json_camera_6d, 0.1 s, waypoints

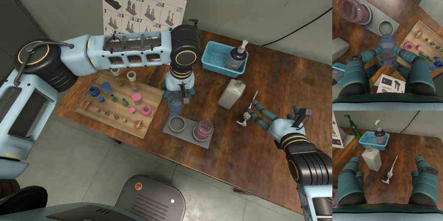R 352 -1 540, 13 -60 79, 99 14 -6, 112, tips 19 -66 131, 19 66 131, -19 66 131, -19 -66 131. L 37 -51 564, -2 41 91, -99 12 -7, 19, tips 19 17 130, 19 -18 130, -19 -17 131, -19 17 130. Base. Camera 711, 1 -41 -91
{"right": {"position": [0.352, -0.001, 0.540], "rotation": [0.080, -0.790, -0.608, 0.988, 0.142, -0.055], "gripper": 0.112, "thumb": [0.019, -0.066, 0.131], "index": [0.019, 0.066, 0.131], "middle": [-0.019, 0.066, 0.131], "ring": [-0.019, -0.066, 0.131]}, "left": {"position": [0.037, -0.051, 0.564], "rotation": [0.140, 0.904, -0.405, -0.990, 0.121, -0.072], "gripper": 0.019, "thumb": [0.019, 0.017, 0.130], "index": [0.019, -0.018, 0.130], "middle": [-0.019, -0.017, 0.131], "ring": [-0.019, 0.017, 0.130]}, "base": [0.000, 0.000, 0.000]}

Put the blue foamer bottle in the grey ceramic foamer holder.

{"right": {"position": [0.352, -0.001, 0.541], "rotation": [0.079, -0.790, -0.608, 0.988, 0.141, -0.055], "gripper": 0.112, "thumb": [0.019, -0.066, 0.131], "index": [0.019, 0.066, 0.131], "middle": [-0.019, 0.066, 0.131], "ring": [-0.019, -0.066, 0.131]}, "left": {"position": [0.044, -0.034, 0.591], "rotation": [0.149, 0.901, -0.407, -0.989, 0.132, -0.068], "gripper": 0.004, "thumb": [0.019, 0.005, 0.125], "index": [0.019, 0.002, 0.122], "middle": [-0.019, 0.004, 0.121], "ring": [-0.019, -0.003, 0.122]}, "base": [0.000, 0.000, -0.001]}
